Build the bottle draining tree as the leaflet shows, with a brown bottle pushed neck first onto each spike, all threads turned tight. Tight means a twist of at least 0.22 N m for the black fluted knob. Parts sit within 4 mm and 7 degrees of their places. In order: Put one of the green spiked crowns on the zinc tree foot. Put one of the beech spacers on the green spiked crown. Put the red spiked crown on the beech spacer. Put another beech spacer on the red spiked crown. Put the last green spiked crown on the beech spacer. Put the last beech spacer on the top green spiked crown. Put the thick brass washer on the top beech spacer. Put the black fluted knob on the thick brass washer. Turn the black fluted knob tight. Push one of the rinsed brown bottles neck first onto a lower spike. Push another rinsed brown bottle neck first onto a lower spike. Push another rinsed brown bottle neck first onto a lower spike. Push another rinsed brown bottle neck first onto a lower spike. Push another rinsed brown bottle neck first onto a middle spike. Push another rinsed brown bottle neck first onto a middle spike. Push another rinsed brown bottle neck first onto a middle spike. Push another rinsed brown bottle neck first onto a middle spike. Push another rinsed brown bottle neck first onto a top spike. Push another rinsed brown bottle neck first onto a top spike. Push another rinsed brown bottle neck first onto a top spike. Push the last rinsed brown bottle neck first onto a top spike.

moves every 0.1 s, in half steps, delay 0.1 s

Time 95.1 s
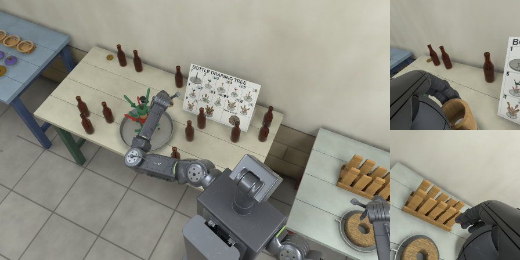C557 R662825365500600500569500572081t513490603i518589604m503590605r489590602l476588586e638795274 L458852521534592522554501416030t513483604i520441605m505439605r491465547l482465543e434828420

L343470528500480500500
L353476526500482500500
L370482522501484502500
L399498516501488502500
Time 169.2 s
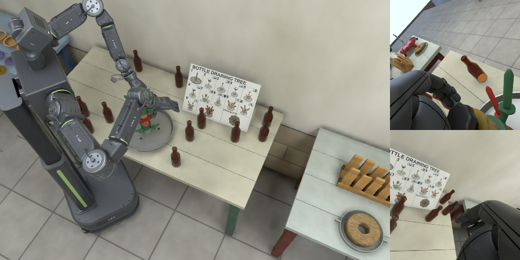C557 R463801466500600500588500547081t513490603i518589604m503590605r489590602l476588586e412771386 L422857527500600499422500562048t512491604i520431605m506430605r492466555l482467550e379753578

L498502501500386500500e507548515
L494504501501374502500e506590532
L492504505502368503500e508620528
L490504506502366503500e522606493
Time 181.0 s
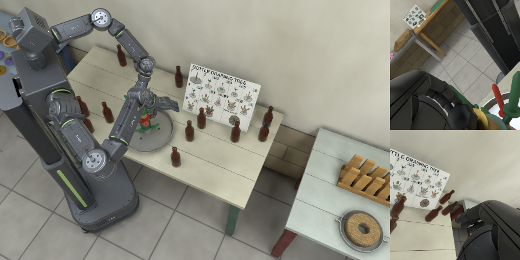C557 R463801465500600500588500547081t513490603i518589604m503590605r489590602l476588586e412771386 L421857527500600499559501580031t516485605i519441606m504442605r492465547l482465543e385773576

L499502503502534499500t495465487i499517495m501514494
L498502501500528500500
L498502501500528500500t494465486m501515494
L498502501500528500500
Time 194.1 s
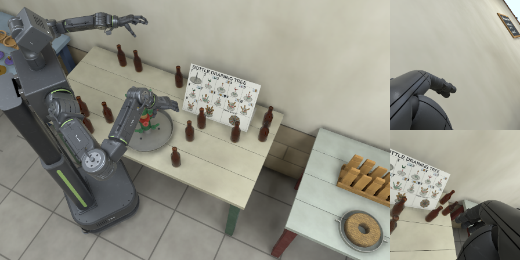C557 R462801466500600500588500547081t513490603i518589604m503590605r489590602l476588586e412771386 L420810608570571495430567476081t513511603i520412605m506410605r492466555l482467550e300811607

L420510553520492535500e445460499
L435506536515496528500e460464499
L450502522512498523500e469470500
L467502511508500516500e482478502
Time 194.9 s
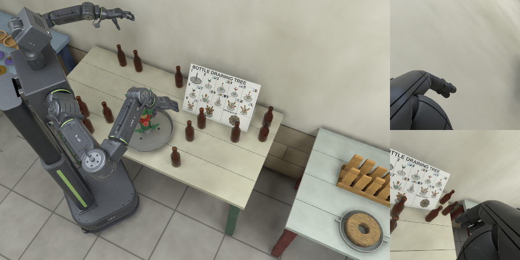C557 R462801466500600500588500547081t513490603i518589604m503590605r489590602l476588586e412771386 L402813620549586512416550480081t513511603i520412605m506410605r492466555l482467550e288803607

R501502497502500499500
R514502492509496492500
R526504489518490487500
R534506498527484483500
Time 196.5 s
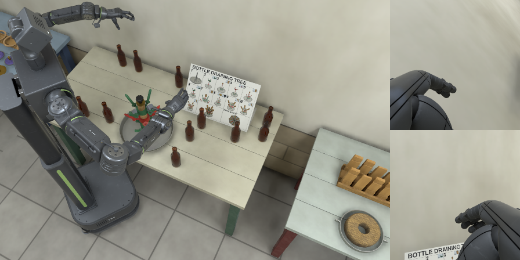C557 R472820500492552585582454535081t513489603i518589604m503590605r489590602l476588586e422778395 L401813620548587512416550480081t513511603i520412605m506410605r492466555l482467550e288802607

R535652485563542536500
R531660466553546535500
R519664451542548533500
R508662441532548529500
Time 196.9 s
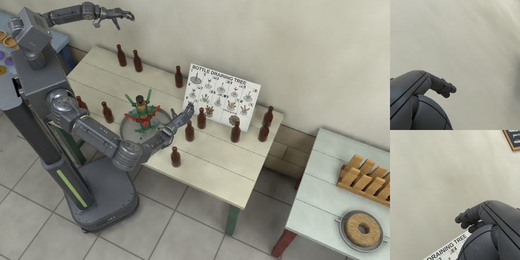C557 R479842498505519598594465502081t513489603i518589604m503590605r489590602l476588586e430792407 L402813621548587512416550480081t513511603i520412605m506410605r492466555l482467550e287802607

R494660433524548527500e486596546
R483656428518548524500
R469652425512546523500e459596525
R458646422509544522500e437602509
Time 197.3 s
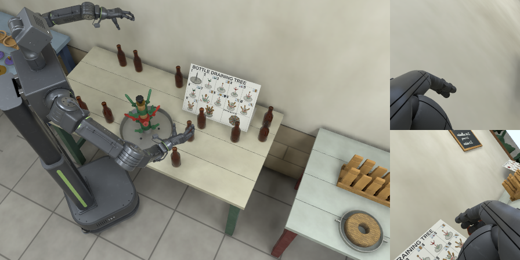C557 R479867487528508596595481473081t513489603i518589604m503590605r489590602l476588586e428808415 L402813621548587512416550480081t513511603i520412605m506410605r492466555l482467550e287802607

R445640419506544520500e417602495
R432636415501544521500e405598488
R421628415498544520500e394590486
R412622416496544519500e388582487
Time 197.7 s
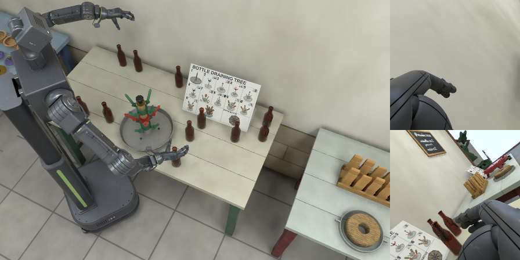C557 R471890474549509587587492451081t513489603i518589604m503590605r489590602l476588586e417825416 L402813620548587512416550480081t513511603i520412605m506410605r492466555l482467550e287802607

R410610420495540518500e388570490
R414596427493536516500e398558495
R428576441494528513500e417542500
R447556457495522510500e437530502
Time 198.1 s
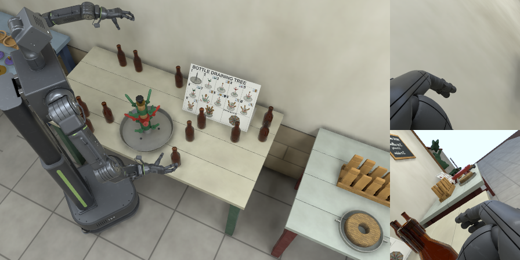C557 R458907461565517574575498434081t513489603i518589604m503590605r489590602l476588586e399837414 L401813620548587512416550480081t513511603i520412605m506410605r492466555l482467550e287802607

R468534475e459518502
R484518486
hold
hold
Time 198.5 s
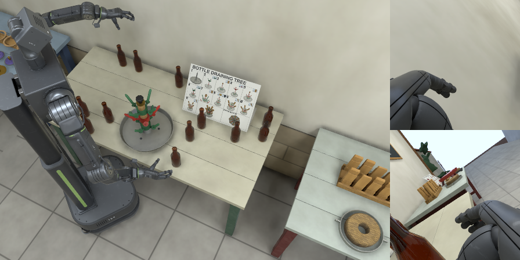C557 R453912457570521568570500429081t513489603i518589604m503590605r489590602l476588586e391841415 L401813620549587512416550480081t513511603i520412605m506410605r492466555l482467550e287802607

hold
hold
hold
R499504498
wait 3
R519508519t500504501i500496501m500496500r500496500l500497502
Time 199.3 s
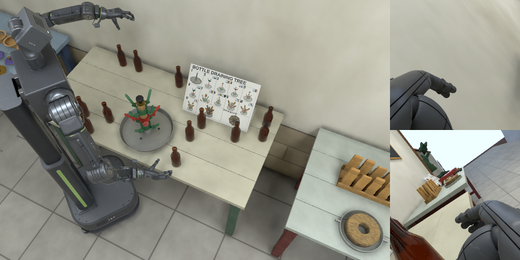C557 R453913457570521568570500428081t513489603i518589604m503590605r489590602l476588586e391841415 L401813620549587512416550480081t513511603i520412605m506410605r492466555l482467550e287802607

R538514538t500509501i500491501m500490500r500491500l500493504
R557518557t500505502i500498501m500498501r500494500l500496502
R563520562t500520503i500490502m500494500r500493500l500495502
R558518558t500503500i500496500r500497500
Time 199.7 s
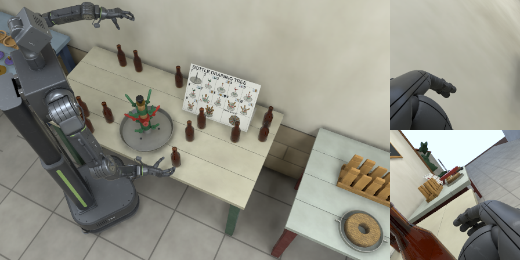C557 R459915463570520569570500429075t513496605i518584606m503584606r490583602l477582589e392844421 L401813620548587512416550480081t513511603i520412605m506410605r492466555l482467550e287802607

R549516547i500498499m500497499r500497500
R532512532t500495498m500498500
R519508519i500501499
R510504508t500513500i500494501m500494500
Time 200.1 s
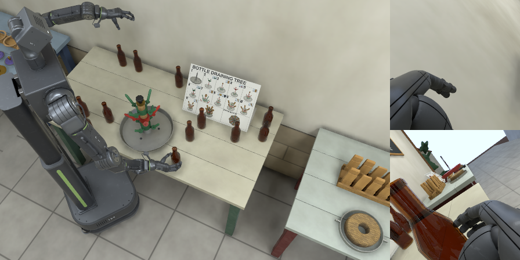C557 R467917470570520569570500429068t513500605i518581605m503580605r490580602l477578591e395846433 L402813621548587512416550480081t513511603i520412605m506410605r492466555l482467550e287802607

Rt500499500i500498500m500499500
Rt500498500
hold
hold
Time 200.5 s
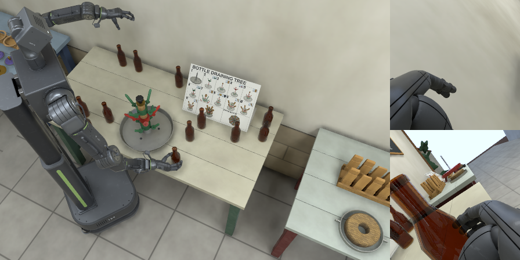C557 R468917471570521568570500428064t513502605i518578605m503578605r490580602l477578591e396846435 L402813621549587512416550480081t513511603i520412605m506410605r492466555l482467550e287802607

hold
R500504500t500505500i500494500m500494500r500495500l500494501
R501504502t500510500i500488500m500489500r500489500l500489501
Rt500511500i500488500m500488500r500488500l500488501
Rt500510500i500488500m500488500r500488500l500492499
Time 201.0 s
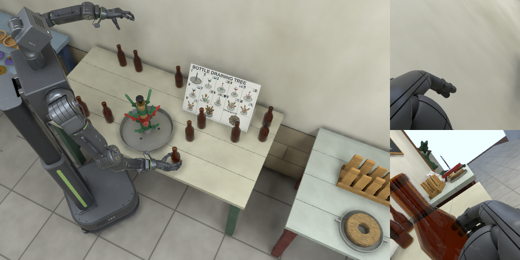C557 R468917471570521568570500428052t513506605i518571605m503571605r490572602l477569593e396846435 L402813621548587512416550480081t513511603i520412605m506410605r492466555l482467550e287802607

Rt500510500i500490500m500489500r500489500l500494499
Rt501511499i500495500m500499499r500499500l500502500
Rt502526495i500491498m500497498r500497499l500501500
Rt503538489i499486496m500495497r500496499l499500500
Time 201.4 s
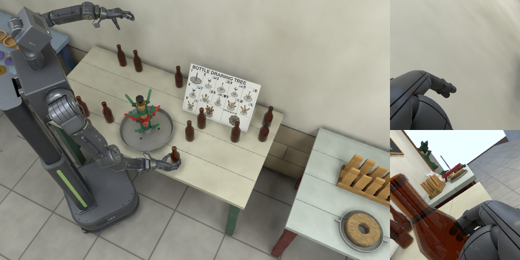C557 R468917471570521568570500428045t513508605i518565606m503566606r489567603l477565592e396846435 L402813621549587512416550480081t513511603i520412605m506410605r492466555l482467550e287802607

Rt502535490i499483496m500492498r500495499l500499500
Rt501535489i499478495m500487497
Rr501494499l501498500
Rl501498500
R499492498t500534489
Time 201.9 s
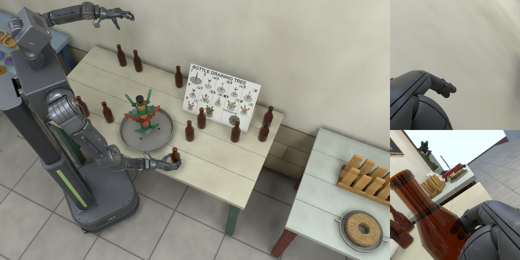C557 R468917471570521568570500428041t514513604i517566605m503567605r489568602l477565592e396846435 L401813621549587512416550480081t513511603i520412605m506410605r492466555l482467550e287802607

R499476498
R499450498e512476424
R500424500502502499500e515466408
R500400500501504502500e516456398
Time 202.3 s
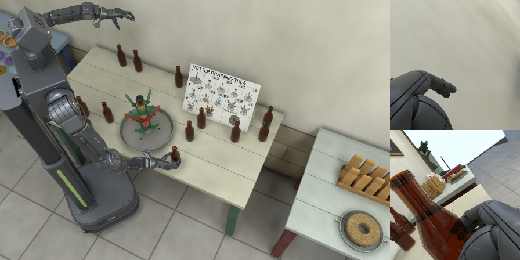C557 R468912471570521568570500428041t514512604i517566605m503567605r489568602l477565592e396845430 L402813621549587512416550480081t513511603i520412605m506410605r492466555l482467550e287802607

R500380500502508503500e513450400
R501364502502510503500e514446409
R500358504504512502500
R498356504e503452430
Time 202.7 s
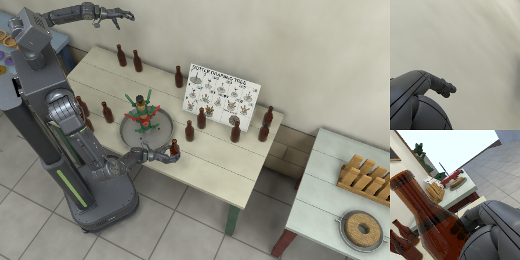C557 R468893471573522564566502425041t514512604i517566605m503567605r489568602l477565592e398837413 L402813620549587512416550480081t513511603i520412605m506410605r492466555l482467550e287802607

R498354504t499535489l500499500e492454434
R497362499501496497500e490454438
R498376497500490493500
R500402496500486493500
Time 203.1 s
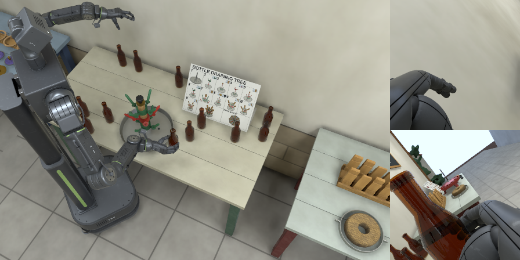C557 R468870472574523563564503423042t512512604i517566605m503567605r489568602l477565592e398830402 L402813621549587512416550480081t513511603i520412605m506410605r492466555l482467550e287802607

R501430497499486494500
R501456497500490496500
hold
hold
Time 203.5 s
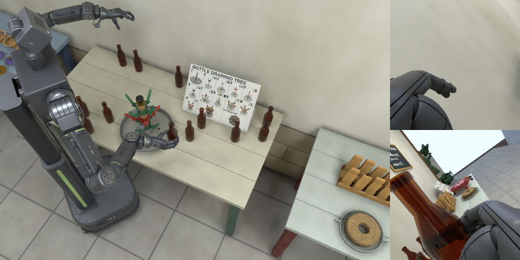C557 R468858471570521568569500428042t512512604i517566605m503567605r489568602l477565592e399822395 L402813620548587512416550480081t513511603i520412605m506410605r492466555l482467550e287802607

hold
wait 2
R497504499 L497504499
R497512499e502510499 L497512499e500512500
R497524499e502522499 L497524499e500524500
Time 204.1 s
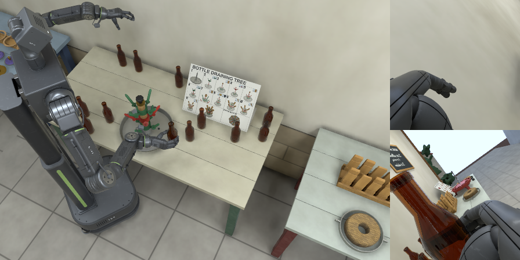C557 R468858471570520568570500428042t512512604i517566605m503567605r489568602l477565592e400821395 L402813620548587512416550480081t513511603i520412605m506410605r492466555l482467550e287802607

R500538500e502536499 L499540498e501538502
R500552500e500548500 L499552498e500548500
R500564500e499556503 L499564498e499558498
R499566498e499558503 L499566498e499560498
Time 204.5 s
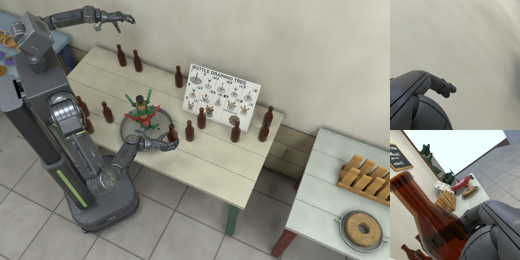C557 R468864471570521568570500428042t512512604i517566605m503567605r489568602l477565592e400827395 L402820620548587512416550480081t513511603i520412605m506410605r492466555l482467550e287808607

R499562498e498556501 L497562499e500558500
R497556499e500554500 L497558499e500554500
R497556499e500554500 L497556499e500554500
R497552499e502552499 L500554500e501552502
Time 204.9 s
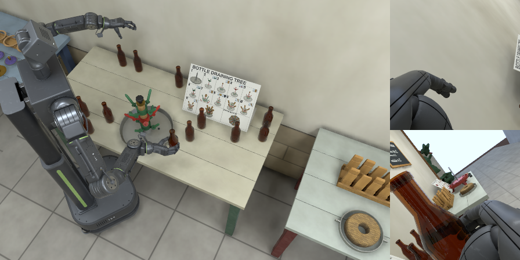C557 R468874471570521568570500428042t512512604i517566605m503567605r489568602l477565592e399836395 L401830620548587512416550480081t513511603i520412605m506410605r492466555l482467550e287817606

R499554498e502552499 L500554500e501552502
R499554498e500554500 L500554500e501552502
R500556500e500554500 L499556498e500554500
R500556500e500554500 L499556498e500554500
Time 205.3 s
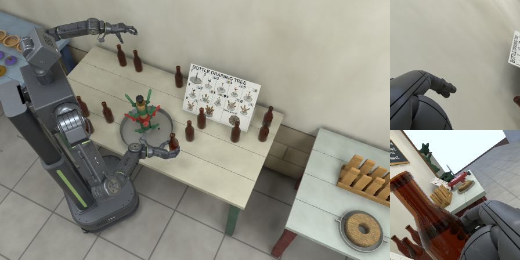C557 R468883471570520568570500428042t512512604i517566605m503567605r489568602l477565592e399845395 L402839621549587512416550480081t513511603i520412605m506410605r492466555l482467550e287826606

R499554498e502552499 L497554499e500552500
R497554499e502552499 L497556499e500552500
R497554499e502552499 L497554499e500552500
R497554499e500552500 L499554498e500552500
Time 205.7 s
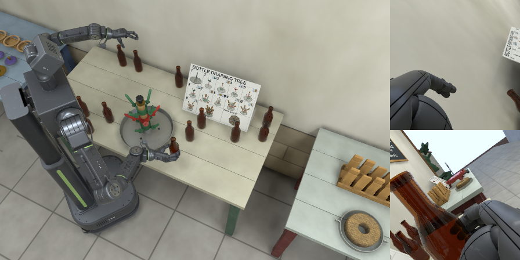C557 R468892471570521568570500428041t512512604i517566605m503567605r489568602l477565592e399854395 L401848621548587512416550480081t513511603i520412605m506410605r492466555l482467550e287835606

R499552498e500552500 L499552498e500550500
R499548498e501550497 L499548498e501548502
R500540500e504546495 L499540498e500544504
R500528500e504532495 L499528498e500530504
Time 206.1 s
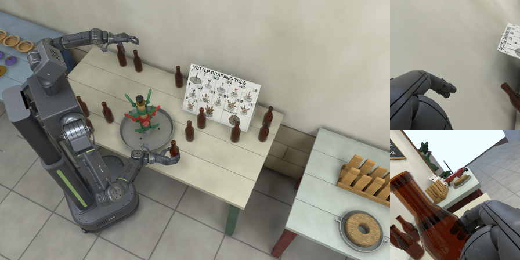C557 R468900471570520568570500428041t512512604i517566605m503567605r489568602l477565592e399863395 L402856620549587512416550480081t513511603i520412605m506410605r492466555l482467550e287844606

Le501518502
R499506498 L497506499
hold
hold
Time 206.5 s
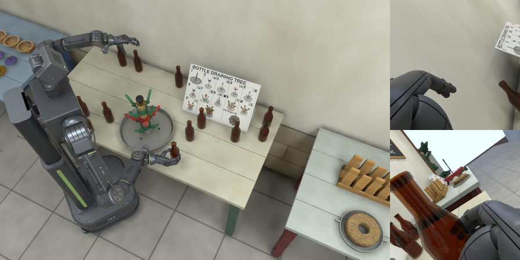C557 R468903471570520568570500428041t512512604i517566605m503567605r489568602l477565592e400867395 L402858620549587512416550480081t513511603i520412605m506410605r492466555l482467550e288848607

hold
R497494499494490490500
R494484499488478477500
R489470497480464461500
R481460500474452448500
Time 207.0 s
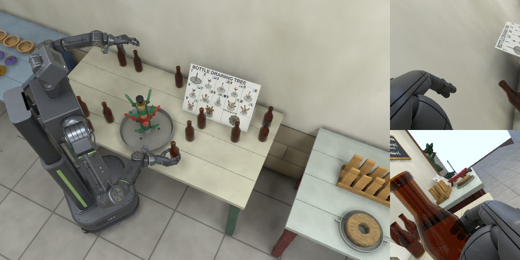C557 R468902471568519571573495432041t512512604i517566605m503567605r489568602l477565592e400865394 L401858620549587512416550480081t513511603i520412605m506410605r492466555l482467550e287848607

R468452506468446437500
R455450511463444429500
R440452517459446424500
R426458521458448422500
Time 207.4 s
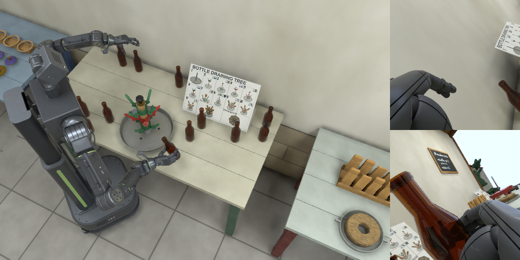C557 R463894473551513585581459457042t512512604i517566605m503567605r489568602l477565592e402858389 L401859620549587512416550480081t513511603i520412605m506410605r492466555l482467550e287848607

R411464523456454419500
R396472525457458416500
R379486529458462413500
R362500532459464412500
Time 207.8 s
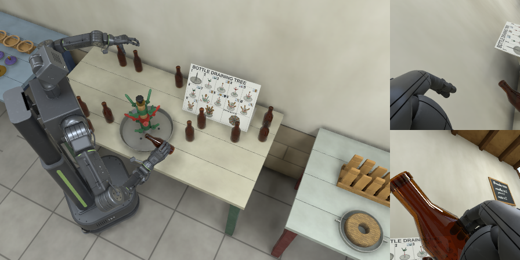C557 R449887477534517593560420493042t512512604i517565605m503566605r489568602l477565592e403851387 L401859620548587512416550480081t513511603i520412605m506410605r492466555l482467550e287848607

R351512537461468411500
R346522540463472410500i501480495m502488497r500495499
R343530544465476411500
R342536549469480409500
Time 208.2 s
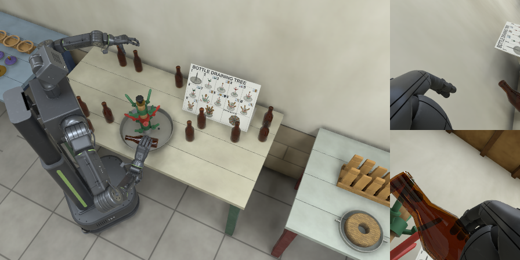C557 R426889483527525593514403522042t512512604i517565605m503566605r489568602l477565592e402850386 L401859620548587512416550480081t513511603i520412605m506410605r492466555l482467550e287848607

R346540556471484405500
R352542565474488403500e475550513
R364540573478492401500
R377534582480496400500
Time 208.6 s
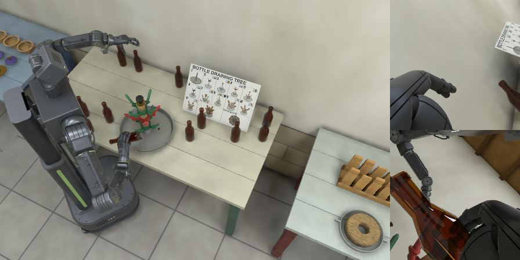C557 R401895492533526591462415537042t512512604i519565605m505566605r489568602l477566592e398856386 L401859620548587512416550480081t513511603i520412605m506410605r492466555l482467550e287848607

R394522587482500400500t502535490m499488498l499498500
R414510592482504400500
R437492596485508401500
R460474598485512401500 L500502500
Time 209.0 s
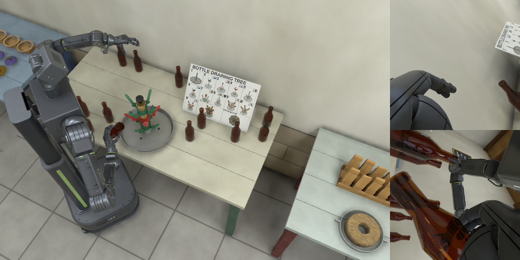C557 R383900506544514589424454545042t512512604i519565605m504566605r489568602l477566592e390868391 L401858620548587512416550480081t513511603i520412605m506410605r492466555l482467550e287848607

R479456603485514401500
R496442606485518401500
R507428613486522402500
R517416617488524406500t502535489l500497500
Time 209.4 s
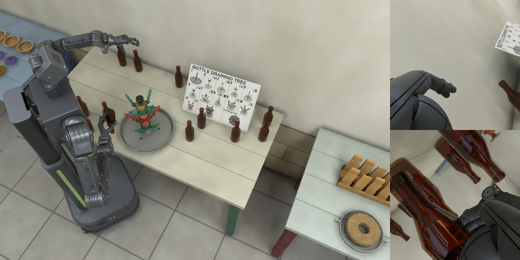C557 R378894522552493585415505553041t513512604i519565605m503566606r489568602l477565592e380881400 L401859621548587512416550480081t513511603i520412605m506410605r492466555l482467550e288848607

R520414610491524418500
R521420598493522432500
R521444572494516449500
R524468549495512465500
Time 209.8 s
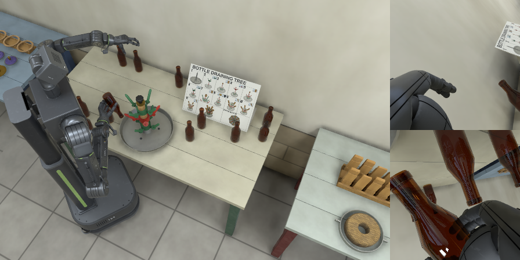C557 R381880540555472579436546561041t513512604i519565605m503566606r489568602l477565592e375893419 L401859621548587512416550480081t513511603i520412605m506410605r492466555l482467550e288848607

R523494526499506479500
R521510508500504488500
R514516500
hold
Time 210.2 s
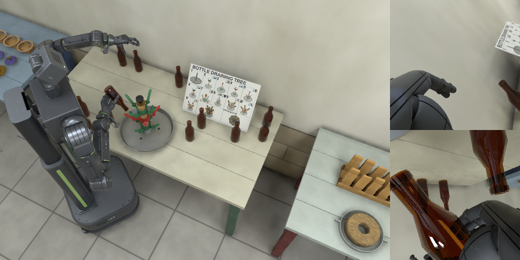C557 R385877547554464576447557564041t513512604i519565605m503566606r489568602l477565592e377895427 L401859621549587512416550480081t513511603i520412605m506410605r492466555l482467550e288848607

hold
hold
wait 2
R502506496
R505510497502498499500t500535489i498480495m501488497l501497500
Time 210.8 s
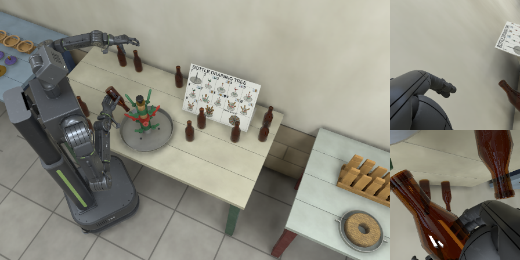C557 R386878546554464576448557564041t513512604i519565605m503566606r489568602l477565592e377895427 L401859621549587512416550480081t513511603i520412605m506410605r492466555l482467550e288848607

R507514496
R507512496
R507512496
R507512496
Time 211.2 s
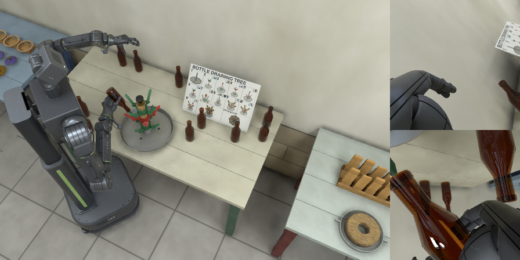C557 R387880546553463576448557564041t513512604i517565605m504566606r489568602l477564592e378895426 L401859621549587512416550480081t513511603i520412605m506410605r492466555l482467550e288848607

R507514496
R508514495
R508514495
R506512494
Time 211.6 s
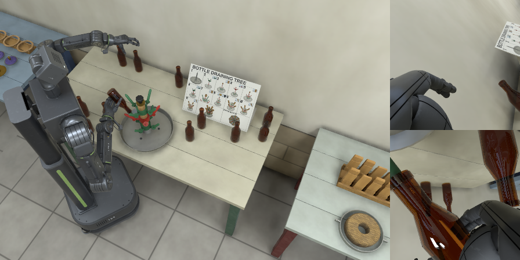C557 R388882546553463576448557564041t513512604i517565605m504566606r489568602l477564592e378894425 L401859621549587512416550480081t513511603i520412605m506410605r492466555l482467550e288848607

hold
hold
hold
R502504499
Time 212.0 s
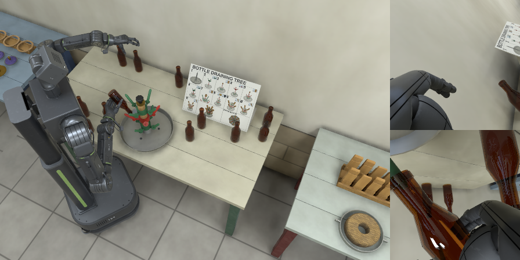C557 R389883545553463576448557564041t513512604i517565605m504566606r489568602l477564592e378894424 L401859621549587512416550480081t513511603i520412605m506410605r492466555l482467550e288848607

R510518494
R523538488t499535489l501498500
R533554482
R538562478
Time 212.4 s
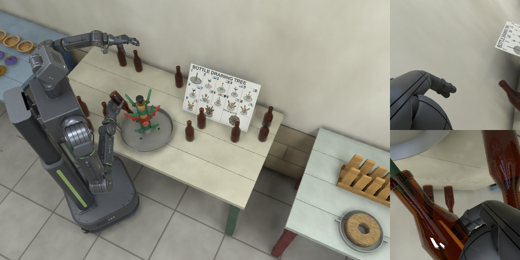C557 R391886544553463576448557564041t513512604i517565605m504566606r489568602l477565592e378894423 L401859621549587512416550480081t513511603i520412605m506410605r492466555l482467550e288848607

R533556482
R526544486
R515526490
hold
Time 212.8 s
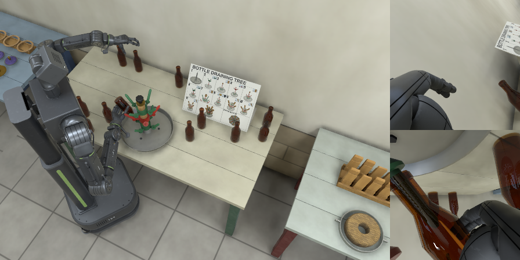C557 R396895541553463576448557564041t513512604i517565605m504566606r489568602l477565592e379893420 L401859621549587512416550480081t513511603i520412605m506410605r492466555l482467550e288848607

hold
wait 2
R501504497t499527494i500484497m500491498r501496500l500499500
R500504496t500509499i500495499m500497499r500499500
Rt500499500i500501500m500501500r500501500l500501500
